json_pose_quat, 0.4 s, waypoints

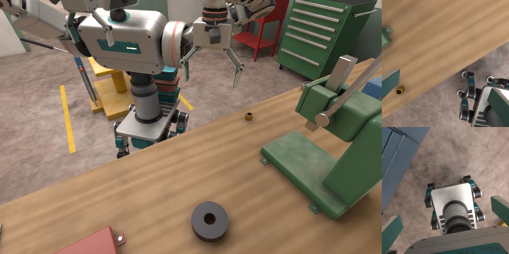R 342 10 1158, 0 0 -100, 0 -100 0, 144. L 447 491 1116, 3 0 -100, -1 -100 0, 144. Camera 996 585 1441, -71 -21 -68, -27 96 -1
{"right": {"position": [0.342, 0.010, 1.158], "rotation": [0.001, -1.000, 0.000, 0.001], "gripper": 0.144}, "left": {"position": [0.447, 0.491, 1.116], "rotation": [0.001, 1.000, -0.004, 0.013], "gripper": 0.144}}

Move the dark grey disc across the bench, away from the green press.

{"right": {"position": [0.343, 0.011, 1.158]}, "left": {"position": [0.543, 0.544, 1.051], "rotation": [0.012, 0.979, -0.064, 0.195]}}
